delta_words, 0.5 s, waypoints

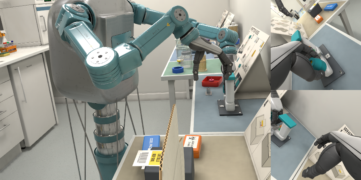R 222 259 936, 0 100 0, 99 0 -15, 80, tips 15 -1 125, 24 94 126, 7 94 126. L 342 379 1154, 1 100 0, 18 0 98, 30, tips 16 -23 124, 25 -69 125, 6 -68 125. Base. Camera 450, -3 29 96, 99 11 0

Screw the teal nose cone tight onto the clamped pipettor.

R right 0 tipaway 0 close 1t500501500i500500500m500500500 L left 1 cw 18 tipleft 1 open 3t500501500i500499500m500498500 B500500500
